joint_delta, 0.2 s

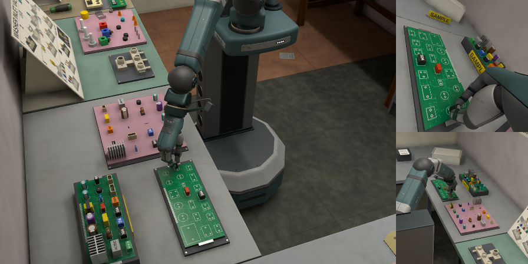R joints 42 49 76 19 11, 596 -461 42, 8 8 -99, 63 -78 -2, 1, tips 15 35 124, 16 57 125, 7 45 62. Torso joints 541. Base. Camera 1404 -674 909, -70 25 -67, 34 94 0

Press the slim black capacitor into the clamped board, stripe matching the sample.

R500503501495500499t501512496i502489496m500500500 B500500500
